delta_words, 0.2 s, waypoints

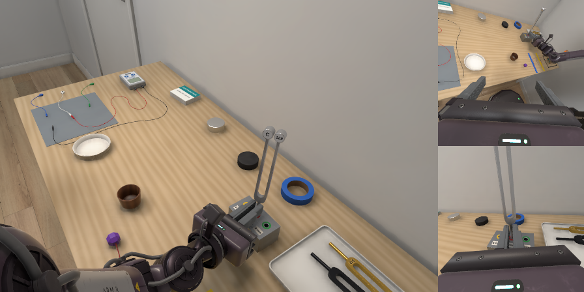R 76 495 412, 65 16 74, 75 0 -66, 7. L -486 317 562, 75 64 -16, 15 -40 -91, 110. Camera 569, 1 63 78, 100 -1 0

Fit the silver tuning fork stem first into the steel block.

R tipaway 0 open 7 L right 0 tipaway 0
